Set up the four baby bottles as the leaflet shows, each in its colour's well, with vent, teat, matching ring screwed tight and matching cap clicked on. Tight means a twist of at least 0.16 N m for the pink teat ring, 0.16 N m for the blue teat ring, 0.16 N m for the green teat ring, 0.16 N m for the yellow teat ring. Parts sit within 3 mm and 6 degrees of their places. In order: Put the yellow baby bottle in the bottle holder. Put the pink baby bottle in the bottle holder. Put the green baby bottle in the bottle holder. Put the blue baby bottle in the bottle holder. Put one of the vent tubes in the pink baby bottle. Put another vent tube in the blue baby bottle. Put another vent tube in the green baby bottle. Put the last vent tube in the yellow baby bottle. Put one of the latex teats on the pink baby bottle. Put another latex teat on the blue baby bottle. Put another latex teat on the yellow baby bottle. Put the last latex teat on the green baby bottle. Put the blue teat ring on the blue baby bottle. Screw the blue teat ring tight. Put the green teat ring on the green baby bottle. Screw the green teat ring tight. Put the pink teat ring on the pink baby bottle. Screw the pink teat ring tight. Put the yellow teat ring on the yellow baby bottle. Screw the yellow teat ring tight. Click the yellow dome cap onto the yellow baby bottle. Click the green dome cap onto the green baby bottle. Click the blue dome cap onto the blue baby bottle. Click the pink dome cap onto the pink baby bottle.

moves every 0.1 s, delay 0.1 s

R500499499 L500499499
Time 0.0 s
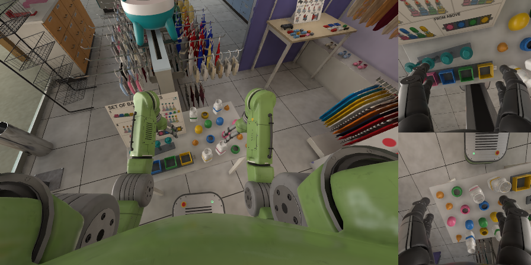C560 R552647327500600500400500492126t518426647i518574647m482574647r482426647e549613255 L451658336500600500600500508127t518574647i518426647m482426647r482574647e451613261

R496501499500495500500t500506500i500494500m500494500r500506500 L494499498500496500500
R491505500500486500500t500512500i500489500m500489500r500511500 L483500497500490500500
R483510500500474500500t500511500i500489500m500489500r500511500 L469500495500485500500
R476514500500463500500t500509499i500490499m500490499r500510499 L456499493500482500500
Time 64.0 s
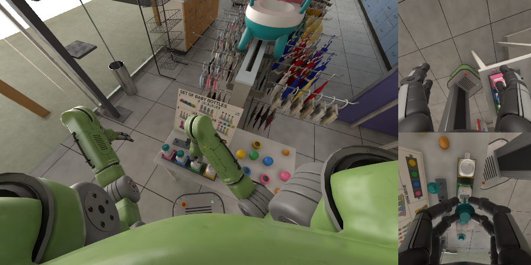C560 R500656307500600500469500405015t519483645i518514645m482519646r482482646e547619251 L395660318500600500569500572127t518574647i518426647m482426647r482574647e438616257

hold
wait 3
R501501499
R500505499
R500514499
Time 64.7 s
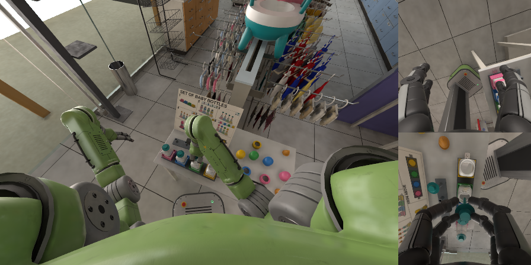C560 R500657307500600500469500405015t519483645i518514645m482519646r482482646e547619251 L395660318500600500569500572127t518574647i518426647m482426647r482574647e438616257

R501523499e502511497
R501531499e503512496
R501535498500500500500
R501532498
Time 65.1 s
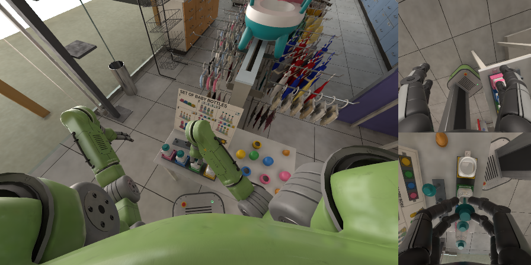C560 R500669307500600499469499405015t519483645i518514645m482519646r482482646e548624249 L395659318500600500569500572127t518574647i518426647m482426647r482574647e438616257

R501527499
R501519499
R501510499
hold
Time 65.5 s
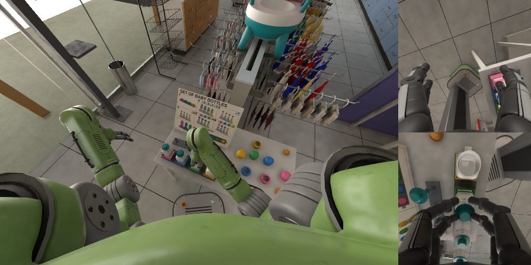C560 R500677307500600500469500405015t519483645i518514645m482519646r482482646e549628248 L395659318500600500569500572127t518574647i518426647m482426647r482574647e438616257

R501501499
hold
hold
hold
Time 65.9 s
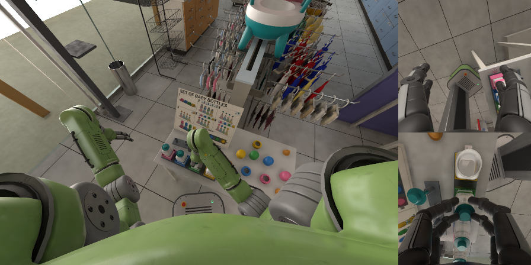C560 R500678307500600500470500405015t519483645i518514645m482519646r482482646e549628248 L395659318500600500569500572127t518574647i518426647m482426647r482574647e438616257

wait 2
R500499499
R500498499t500497501i500503501m500498499r500501499
Rt500492501i500510501m500505500r500494500
R501499499t500488502i500515502m500511501r500489501
Rt500490501i500513501m500511501r500489501
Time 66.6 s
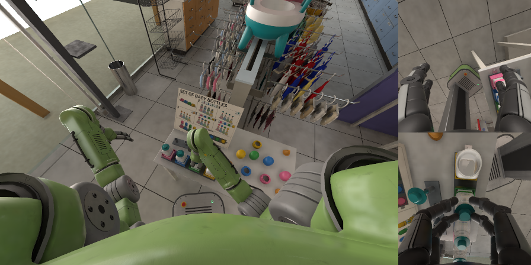C560 R500677307500600500470500405026t519478646i518520645m482521646r482479646e549628248 L395659318500600500569500572127t518574647i518426647m482426647r482574647e438616257

Ri500508501
hold
R501498499t500499500i500502500r500498500
R503488499
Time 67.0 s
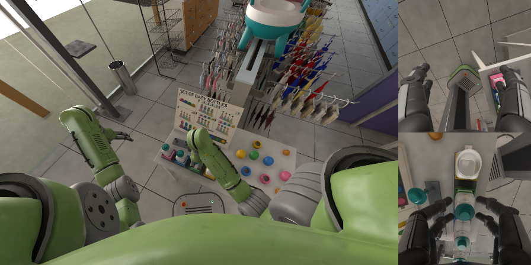C560 R500677307500600500470500405044t519470647i518530647m482530647r482470647e549628248 L394659318500600500569500573127t518574647i518426647m482426647r482574647e438616257

R508478502
R522478514
R535485529
R534496543
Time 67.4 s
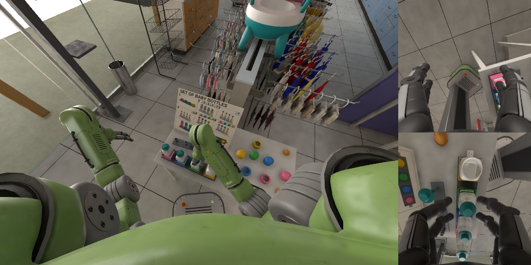C560 R507670311499600500470500405045t519470647i518531646m482530647r482469647e549624250 L395659318500600500569500572127t518574647i518426647m482426647r482574647e438616258

R526505551
R516515544
R509521530
R504518514
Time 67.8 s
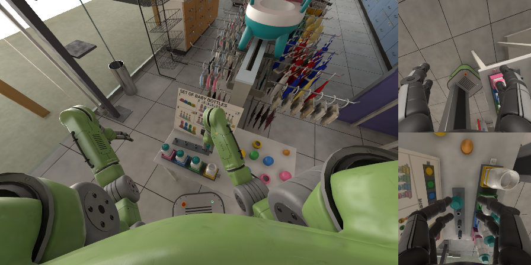C560 R516673330500600499470499405045t519469647i518531646m482530647r482469647e544625261 L394659318500600500569500572127t518574647i518426647m482426647r482574647e438616257

R502510503
R500504499
hold
hold
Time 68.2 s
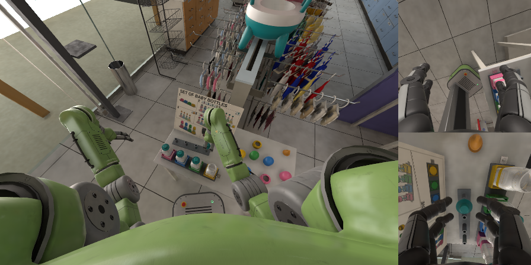C560 R517677332500600500470500405045t519469647i518531646m482530647r482469647e544627261 L394659318500600500569500572127t518574647i518426647m482426647r482574647e438616257

hold
hold
R501505499t500503500i500498500m500497500r500503500
R501511499t500508500i500492500m500491500r500509500
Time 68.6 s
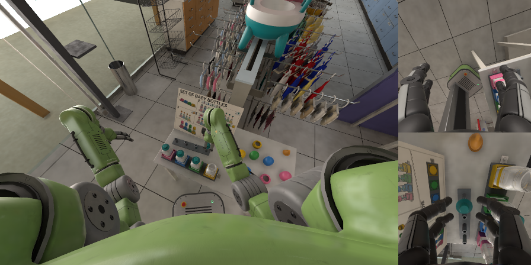C560 R517678332500600500470500405045t519470647i518531646m482530647r482469647e544627261 L395659318500600500569500572127t518574647i518426647m482426647r482574647e438616257

R501515499t500512500i500488500m500488500r500512500
R501515499t500507500i500489500m500493500r500511500
R501513500t500504499i500495499m500494498r500506498
R500510500t500502500i500499500m500497500r500502500
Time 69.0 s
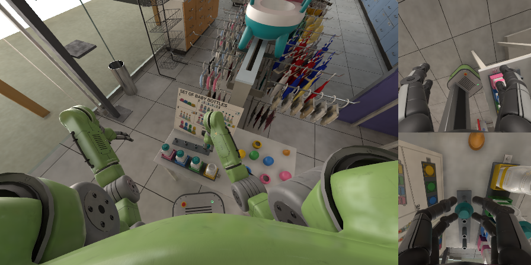C560 R517684332500600500470500405024t519480647i518520646m482520647r482481647e544629261 L394659318500600500569500572127t518574647i518426647m482426647r482574647e438616257

R500506499i500498500m500497500r500502500
Rt500504499i500494499m500493499r500507499
Rm500493498
Ri500495498r500507498
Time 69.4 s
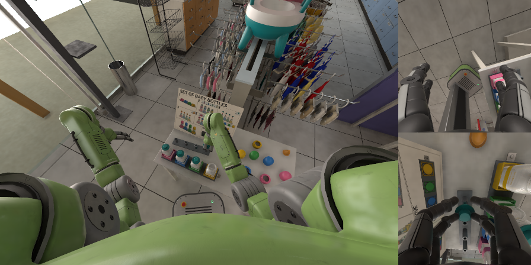C560 R517685333500600500470500405017t519483646i518516646m482519646r482482646e544630261 L395659318500600500569500572127t518574647i518426647m482426647r482574647e438616258

Ri500498499m500494498
hold
hold
hold
hold
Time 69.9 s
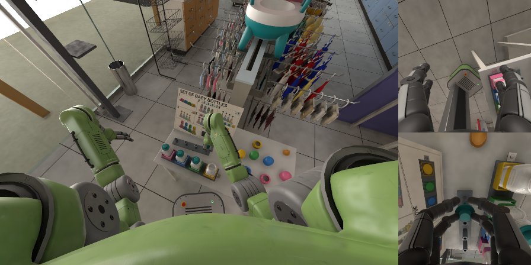C560 R517686333500600500469500405012t519485645i518513645m482519646r482482646e544630261 L395659318500600500569500572127t518574647i518426647m482426647r482574647e438616257

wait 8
R501492498
R501479498
R501462498
R501451496
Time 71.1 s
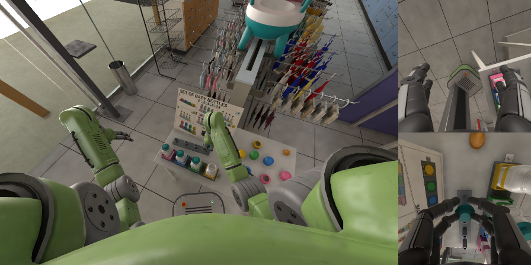C560 R517680332500600500470500405012t519485645i518513645m482519646r482482646e544627261 L394659318500600500569500572127t518574647i518426647m482426647r482574647e438616257

R501445487
R502445475
R505456460
R507469449
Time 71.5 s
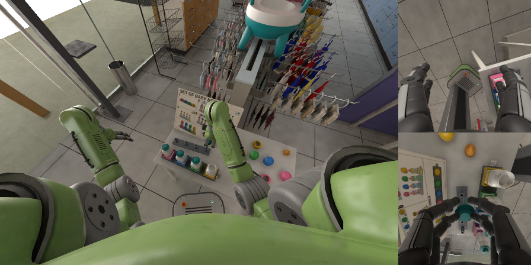C560 R518657325499600501469501405012t519485645i518513645m482519646r482482646e547617254 L395659318500600500569500572127t518574647i518426647m482426647r482574647e438616257

R509483445e518494459 Le500499500
R511493447
R510503457
R508509469
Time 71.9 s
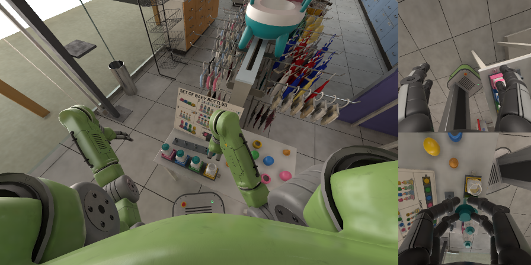C560 R521650303499600501469501405012t519485645i518513645m482519646r482482646e555616237 L394658318500600500569500573127t518574647i518426647m482426647r482574647e438615258

R505510483
R502508493
hold
hold
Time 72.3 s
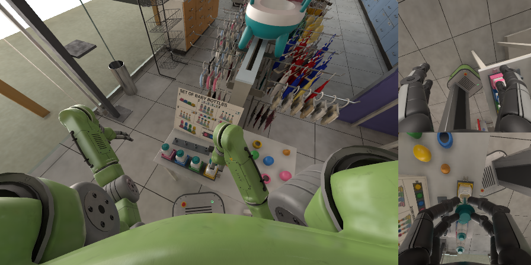C560 R523654297500600500470500405012t519485645i518513645m482519646r482482646e557618233 L394658318500600500569500572127t518574647i518426647m482426647r482574647e438615258

hold
R501502499
R501505499
R500514500
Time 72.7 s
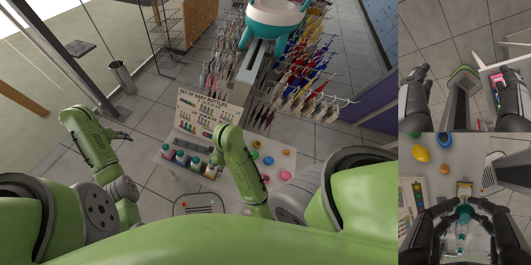C560 R523655297500600500470500405012t519485645i518513645m482519646r482482646e557618233 L394659318500600500569500572127t518574647i518426647m482426647r482574647e438615258

R500523500
R500531499
R501535499
R501533499
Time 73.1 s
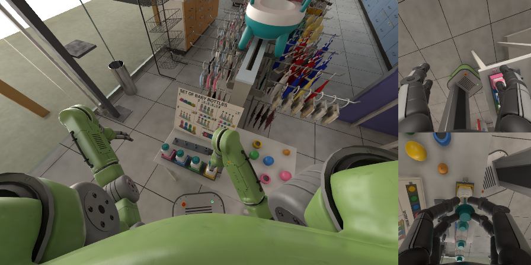C560 R523666297500600500470500405012t519485645i518513645m482519646r482482646e558627232 L394659318500600500569500572127t518574647i518426647m482426647r482574647e438615257

R501528499e503509495
R500519499
R500510498
R501504499
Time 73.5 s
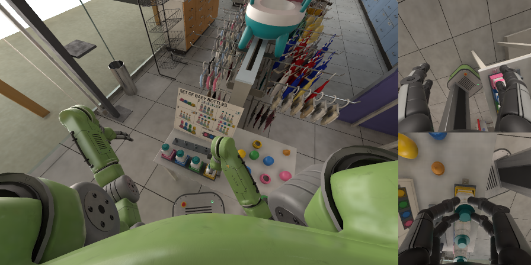C560 R523677297500600500470500405012t519485645i518513645m482519646r482482646e559630231 L394659318500600500569500572127t518574647i518426647m482426647r482574647e438615257

hold
hold
hold
R500499499t500499500i500501500m500495498r500505498
R500498499t500493501i500508501m500502500r500498500
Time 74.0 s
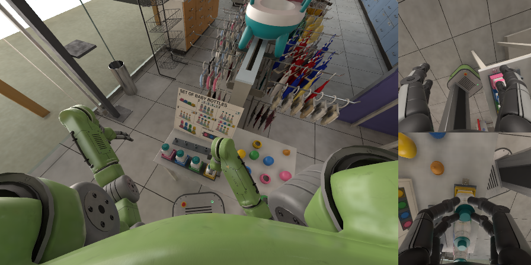C560 R523677297500600500470500405013t519485645i518513645m482519646r482482646e559630231 L394659318500600500569500572127t518574647i518426647m482426647r482574647e438615257

Rt500487501i500515502m500509500r500490500
Rt500487501i500516502m500511501r500488501
Ri500511501
Rm500505500r500495500
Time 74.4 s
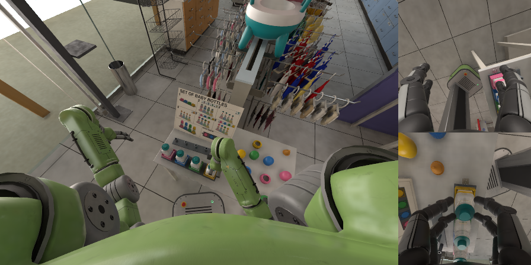C560 R523677297500600500470500405042t519471646i518529647m482529647r482471647e559630231 L394659318500600500569500572127t518574647i518426647m482426647r482574647e438615257

R501498499t500498500r500497500
R501490500t500495500i500505500m500505500r500495500
R501479502
R505471513500501499500
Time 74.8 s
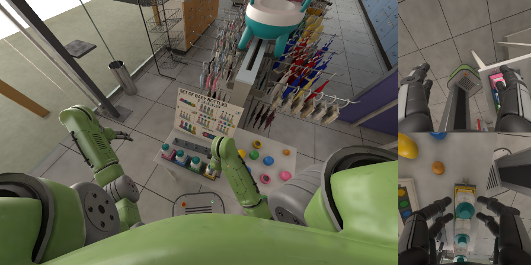C560 R523672298500600500470500405051t519466646i518533647m482533647r482467647e558629231 L394659318500600500569500572127t518574647i518426647m482426647r482574647e438615257

R510467526500502499500
R515474541500504500500
R519484551500505500500
R522492556500505500500e485485542 Le500501500
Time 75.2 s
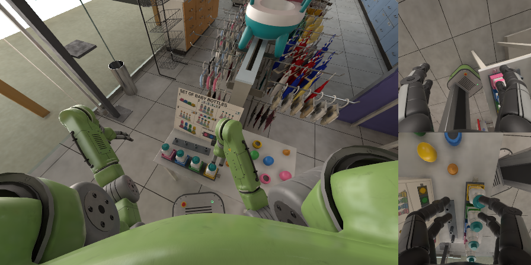C560 R529662314500600499465499406053t519465646i518535647m482534647r482466647e550623244 L395659318500600500569500572127t518574647i518426647m482426647r482574647e438615258

R526496554501505500500e490486542
R537498542501506500500
R549500527502506499500
R557500511502506499500
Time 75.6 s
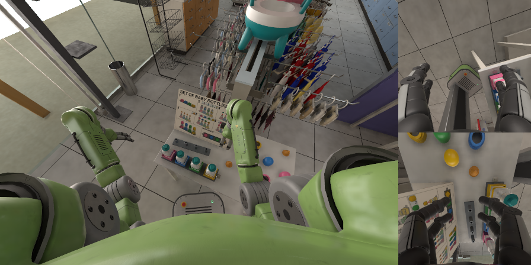C560 R544663332500600499457499410053t519465646i518535647m482535647r482466647e549620258 L395661318500600500569500572127t518574647i518426647m482426647r482574647e438617257

R561500500501506499500
R561500493501506499500
R561500490501506499500
R561501489500506499500
